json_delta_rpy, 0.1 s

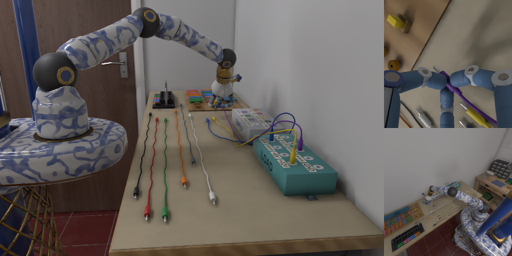R 584 418 892, 1 52 -86, 5 -86 -51, 8, tips 0 -11 130, 11 5 132, -12 5 132. Base. Camera 361 -862 1215, 8 95 -31, 100 -8 0

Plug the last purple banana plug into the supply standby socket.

{"arm": {"position": {"x": 3.1, "y": -6.3, "z": 22.8}, "rotation": {"roll": -3.5, "pitch": -3.0, "yaw": 4.5}, "grip": 0.00}}
